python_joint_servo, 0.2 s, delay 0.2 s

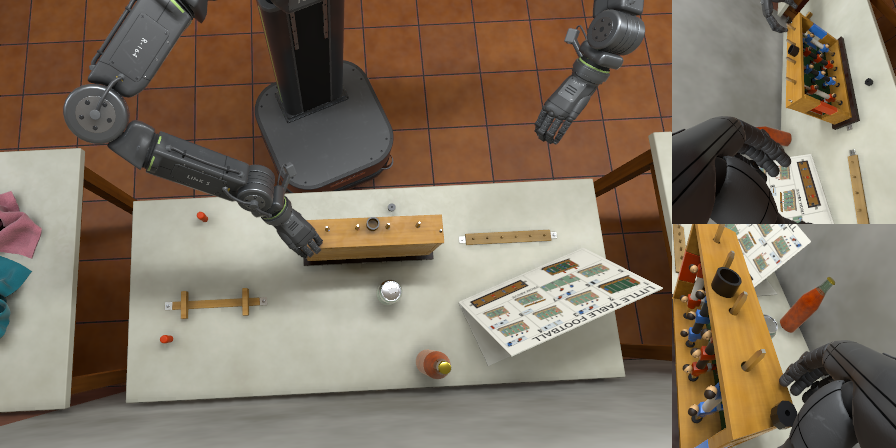R joints 75 63 -109 110 42 -33 51, 481 -232 863, -4 3 -100, 92 38 -2, 63, tips 13 2 104, 18 77 105, 3 77 105, -11 77 103, -23 78 91. L joints 99 77 -113 105 113 -39 -69, 501 321 991, 33 9 -94, -26 97 0, 50, tips 13 -8 105, 18 -71 105, 3 -71 105, -11 -71 102, -23 -73 92. Torso joints 775. Base. Camera 707 -250 1946, -20 8 -98, 40 92 0
right.servo_j([1.307, 1.107, -1.897, 1.925, 0.733, -0.584, 0.892])
right.gripper.move(0.063)
right.move_thumb(0.013, 0.002, 0.104)
right.move_index(0.018, 0.077, 0.105)
right.move_middle(0.003, 0.077, 0.105)
right.move_ring(-0.011, 0.077, 0.103)
right.move_little(-0.023, 0.078, 0.091)
left.servo_j([1.722, 1.350, -1.979, 1.825, 1.973, -0.677, -1.206])
left.gripper.move(0.050)
left.move_thumb(0.013, -0.008, 0.105)
left.move_index(0.018, -0.071, 0.105)
left.move_middle(0.003, -0.071, 0.105)
left.move_ring(-0.011, -0.071, 0.102)
left.move_little(-0.023, -0.073, 0.092)
torso.move(0.775)
base.move(0.000, 0.000, 0.000)

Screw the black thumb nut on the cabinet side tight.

right.servo_j([1.446, 1.066, -2.053, 1.731, 1.806, -0.387, -0.517])
right.move_thumb(0.013, 0.001, 0.104)
right.move_ring(-0.011, 0.077, 0.102)
right.move_little(-0.024, 0.078, 0.091)
left.servo_j([1.720, 1.350, -1.980, 1.825, 1.972, -0.674, -1.206])
left.gripper.move(0.051)
left.move_thumb(0.012, -0.008, 0.105)
left.move_index(0.018, -0.071, 0.106)
left.move_middle(0.004, -0.070, 0.105)
torso.move(0.776)
